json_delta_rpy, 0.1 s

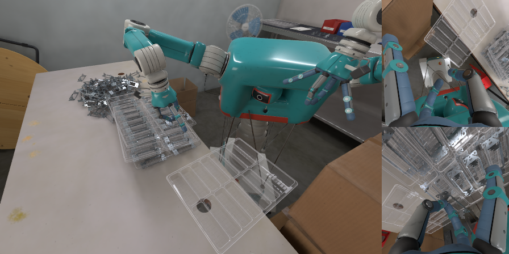R 345 -389 151, -10 21 -97, -67 71 22, 0, tips 0 -4 122, 89 0 114, 0 6 123, -93 0 110. L 360 21 280, 11 -24 -96, 62 -74 26, 17, tips 0 16 123, 96 0 109, 0 -15 123, -95 0 110. Camera 832 -255 526, -77 -10 -63, -15 99 3

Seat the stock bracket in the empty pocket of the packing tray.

{"right": {"position": {"x": 0.7, "y": 0.4, "z": -2.0}, "rotation": {"roll": -1.4, "pitch": 1.2, "yaw": -0.5}}}
